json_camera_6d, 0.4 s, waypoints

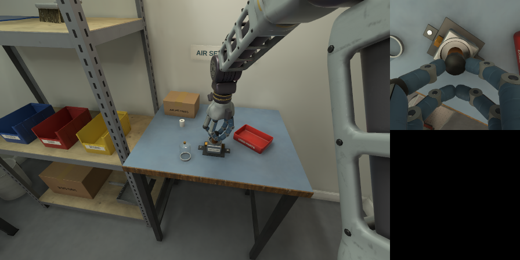R 88 20 643, 0 79 61, 91 -24 32, 21, tips 18 -18 146, 18 19 147, -18 6 142, -18 -6 142. Camera 505, 0 -79 -61
{"arm": {"position": [0.088, 0.020, 0.643], "rotation": [-0.407, -0.559, 0.722, 0.913, -0.245, 0.325], "gripper": 0.021, "thumb": [0.018, -0.018, 0.146], "index": [0.018, 0.019, 0.147], "middle": [-0.018, 0.006, 0.142], "ring": [-0.018, -0.006, 0.142]}}

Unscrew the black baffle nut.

{"arm": {"position": [0.098, 0.010, 0.654], "rotation": [-0.979, -0.128, 0.158, 0.203, -0.605, 0.770], "gripper": 0.006, "thumb": [0.018, -0.004, 0.141], "index": [0.018, 0.000, 0.139], "middle": [-0.018, 0.002, 0.140], "ring": [-0.018, -0.001, 0.140]}}
